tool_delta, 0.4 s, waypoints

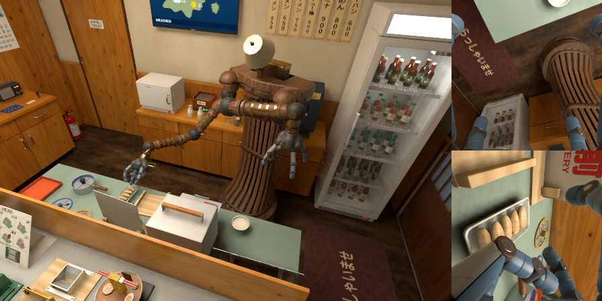R -608 1209 1218, -26 51 -82, -79 -60 -12, 0, tips 0 34 122, 78 0 179, 0 48 179, -48 0 179. L 329 776 964, 0 100 1, -99 0 -12, 195, tips 0 110 179, 110 0 179, 0 -110 179, -110 0 179. Base. Camera 1319, 2 60 80, 100 -3 0

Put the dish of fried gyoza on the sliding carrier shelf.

R471515510514491452500t500500500i500500500m500501500r500500500 L500500500500500500500 B500500500
